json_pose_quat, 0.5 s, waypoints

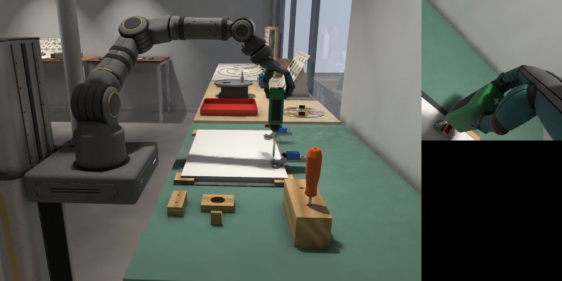R 544 187 236, 0 0 -100, 100 -2 0, 36, tips 14 14 104, 20 63 106, 5 62 105. Base. Camera 416 -900 435, -6 95 -30, 100 6 -1
{"arm": {"position": [0.544, 0.187, 0.236], "rotation": [0.003, -0.713, -0.701, 0.000], "gripper": 0.036, "thumb": [0.014, 0.014, 0.104], "index": [0.020, 0.063, 0.106], "middle": [0.005, 0.062, 0.105]}, "base": [0.000, 0.000, 0.000]}

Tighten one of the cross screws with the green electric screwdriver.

{"arm": {"position": [0.544, 0.187, 0.231], "gripper": 0.022, "thumb": [0.015, 0.041, 0.096], "index": [0.018, 0.048, 0.102], "middle": [0.005, 0.049, 0.101]}}
